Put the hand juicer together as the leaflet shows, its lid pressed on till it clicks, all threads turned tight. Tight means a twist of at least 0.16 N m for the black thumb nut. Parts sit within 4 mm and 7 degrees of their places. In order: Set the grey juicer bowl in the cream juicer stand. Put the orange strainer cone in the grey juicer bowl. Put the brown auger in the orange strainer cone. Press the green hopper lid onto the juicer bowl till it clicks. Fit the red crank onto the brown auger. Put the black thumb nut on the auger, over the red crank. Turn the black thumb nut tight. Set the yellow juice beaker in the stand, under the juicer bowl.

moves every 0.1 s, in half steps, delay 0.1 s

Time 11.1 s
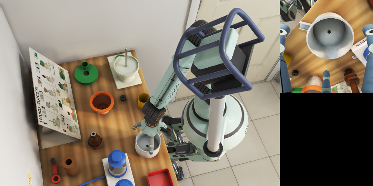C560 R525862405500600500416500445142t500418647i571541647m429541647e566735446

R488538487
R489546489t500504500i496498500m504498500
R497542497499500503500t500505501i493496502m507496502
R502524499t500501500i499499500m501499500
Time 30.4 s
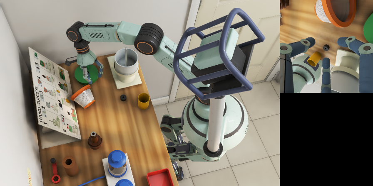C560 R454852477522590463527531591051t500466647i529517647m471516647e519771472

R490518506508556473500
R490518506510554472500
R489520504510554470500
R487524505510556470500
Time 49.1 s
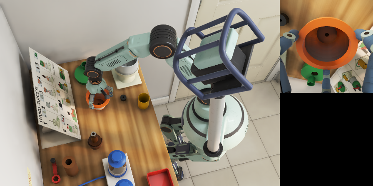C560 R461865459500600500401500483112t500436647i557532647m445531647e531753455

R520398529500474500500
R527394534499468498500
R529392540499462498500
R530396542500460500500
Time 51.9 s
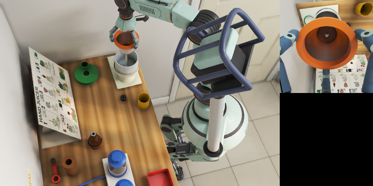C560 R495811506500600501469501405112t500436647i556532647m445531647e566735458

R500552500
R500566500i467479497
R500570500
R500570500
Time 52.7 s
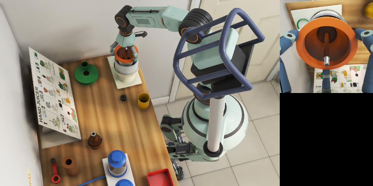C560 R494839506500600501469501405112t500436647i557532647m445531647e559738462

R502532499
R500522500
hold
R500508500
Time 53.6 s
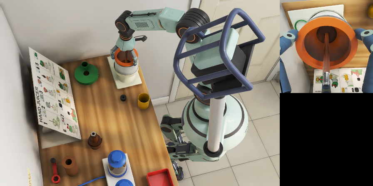C560 R494844506500600502469502405112t500435647i557531647m446531647e558739463

R502496499499514498500
R500498500500526500500
R500506500500520500500
R500512500
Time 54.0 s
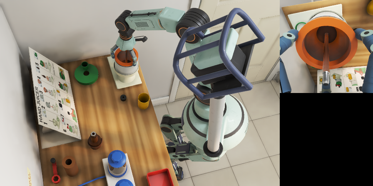C560 R495843506501600501458501409112t500435647i557531647m446531647e558739463

R500510500
hold
hold
R500500500t500513501i483490501m516490500
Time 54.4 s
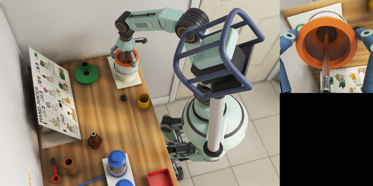C560 R495845506501600501457501410113t500435647i557531647m445531647e557739464

R500498500t500500499i500500501m500500501
Rt500498500i502501500m498501500
R500496500t500496500i503502500m497502500
R500486500t500490500i508505500m491505500
R500476500t500489500i510507500m489507500
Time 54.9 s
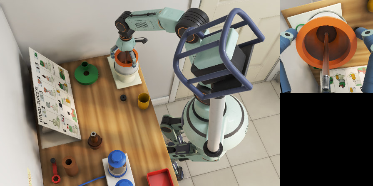C560 R495843506501600501457501410124t500429647i562534647m440534647e558739463

R500470500t500493500i505504500m493505500
R500472500t500499500
R500482500
R500494500
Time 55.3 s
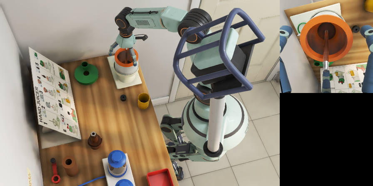C560 R495838506501600501457501410139t500423647i567538647m433539647e559738462

hold
Ri500500499
R500498500t500507500i496498499m504498499
R500480500501498502500t500513500i490495499m509495499
R500456500502498506500i490495500m509495500
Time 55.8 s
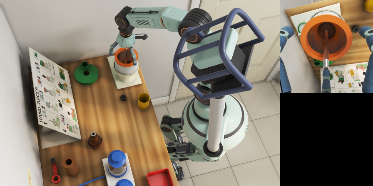C560 R495836506500600501458501409126t500430647i562535647m438536647e561737461

R500426494506496509500t500507500i489494500m510494500
R497404486507494512500t500504500i489494500m510494500
R489400463507492517500t500504500i490494500m510494500
R482408440507490519500t500505500i489494500m510494500
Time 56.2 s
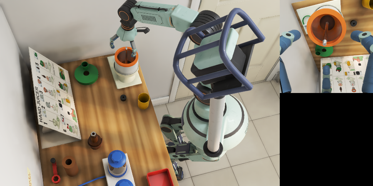C560 R493817502491599506461502408101t500439647i549528646m450529647e571734454

R472436414506488521500t500507500i489494500m510494500
R464472396505488522500t500508500i490494500m510494500
R464504389501488519500t500509500i495497500m510494500
R463524388498488516500t500509500i496497500m504498500
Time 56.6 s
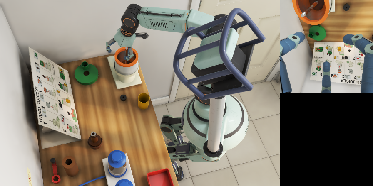C560 R487809484477597509468501405079t500447647i538522647m461523647e581732450

R461534388496486512500t500510500i496498500m504498500
R461538388494486507500t500502500m504498500
R461540388493486503500t500509498i486492496m515491496
R462542390490484502500t500505500i499499500m501499500
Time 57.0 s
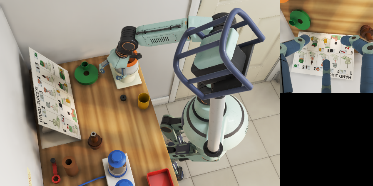C560 R478816456469595503479497402061t500457646i531518646m469518646e580732452

R462542390490484502500
R460542391490486502500t500501501
R462542390492488501500
R462544390493488503500
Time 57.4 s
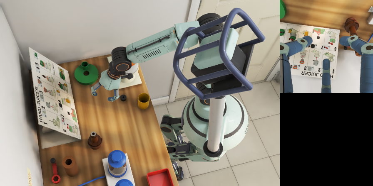C560 R471824435468595495488491401061t500461647i533519647m467519647e572733452

R463550392494488502500m499501500
R463556398496490501500
R468566409498492501500
R474574426498492501500
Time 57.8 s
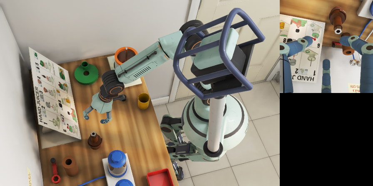C560 R462836410468594490497489401061t500461647i533519647m466520647e555739445

R484570455
R495554483
R501530497
R500512500
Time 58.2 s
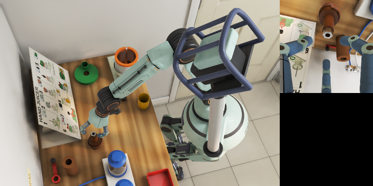C560 R460847404468594489499488401062t500461647i533519647m466520647e548742441

hold
hold
R500520500t500505500i496498500m504497500
R502544499
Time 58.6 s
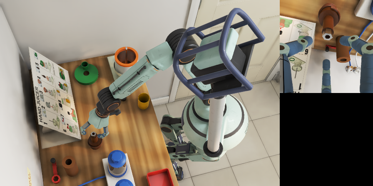C560 R460848404467594489499488401061t500461647i533519647m466520647e547742441

R502560499503498501500t500505500i496498500m504497500
R500562500t500501500i499499500m502499500
R500556500t500507499i492495498m508496498
R501546502t500502500i498499500m503499500
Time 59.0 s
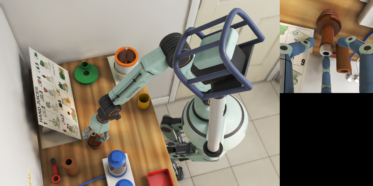C560 R460862404467594490500489401048t500468647i528516646m472516646e540747439

R501526502t500507498i492495498m509495498
Rt500499500i501501501m499501501
hold
Rt500497501
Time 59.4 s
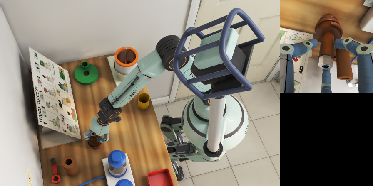C560 R460866404467594490500489401040t500471646i524514646m476514646e539748438

Rt500503500i496498500m504498500
Rt500504500i496498500m504497500
Rt500504500i496498500m504497500
Rt500504500i496498500m504497500
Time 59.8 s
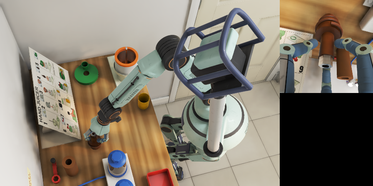C560 R460865404467594490500489401036t500473646i522513646m478513647e539748438

Rt500504500i496497500m504498500
Rt500504500i496497500m505498500
Rt500504501i500499500m505498500
Rt500504501i501501500m500500499
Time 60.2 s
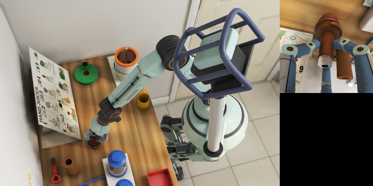C560 R460865404467594490500489401029t500478646i520511647m481511647e539748438

Rt500503498i494497497m506496497
Rt500511494i482490491m517490491
R500498500t500515492i477487487m523487487
R500480500
